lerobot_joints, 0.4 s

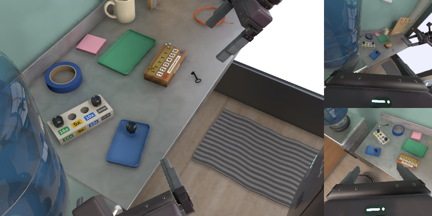R joints 25 100 8 136 -64 24 -66, 415 -228 303, 47 41 -78, 60 -80 -6, 110. L joints 13 71 55 144 -84 32 -53, 352 208 401, 60 -62 -50, -59 -77 24, 110. Torso joints 719. Camera 208 359 834, 31 -53 -79, -86 -52 0
{"right_j1.pos": 24.6, "right_j2.pos": 99.9, "right_j3.pos": 8.4, "right_j4.pos": 136.0, "right_j5.pos": -64.3, "right_j6.pos": 23.6, "right_j7.pos": -66.0, "right_grip.pos": 100, "left_j1.pos": 13.3, "left_j2.pos": 71.1, "left_j3.pos": 55.0, "left_j4.pos": 143.8, "left_j5.pos": -83.9, "left_j6.pos": 32.2, "left_j7.pos": -52.8, "left_grip.pos": 100, "t1.pos": 719.2}

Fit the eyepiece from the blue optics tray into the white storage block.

{"right_j1.pos": 27.2, "right_j2.pos": 82.6, "right_j3.pos": -8.0, "right_j4.pos": 129.3, "right_j5.pos": -58.1, "right_j6.pos": 6.1, "right_j7.pos": -80.6, "right_grip.pos": 100, "left_j1.pos": 13.3, "left_j2.pos": 71.0, "left_j3.pos": 55.1, "left_j4.pos": 143.9, "left_j5.pos": -84.0, "left_j6.pos": 32.2, "left_j7.pos": -52.9, "left_grip.pos": 100, "t1.pos": 719.7}
